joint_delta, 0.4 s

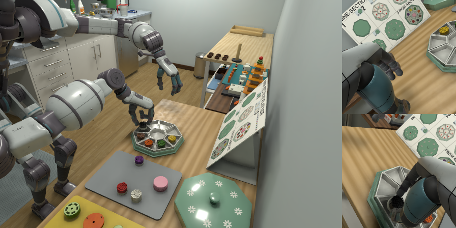R joints 92 26 -76 113 -142 77 -127, 663 120 71, 1 1 -100, 87 50 2, 17, tips 21 31 153, 23 82 155, 9 54 84. L joints 79 74 -51 119 60 -63 36, 677 357 136, -1 0 -100, -98 17 1, 59, tips 21 -18 153, 33 -98 154, 9 -98 154. Torso joints 402. Base. Camera 1071 -577 647, -31 78 -55, 92 39 5

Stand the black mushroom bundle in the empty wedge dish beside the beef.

R491500494494491492503485t500504499i500496499m500501499 L500500500500500500500501t500500500i500500500m500500500 B500500500
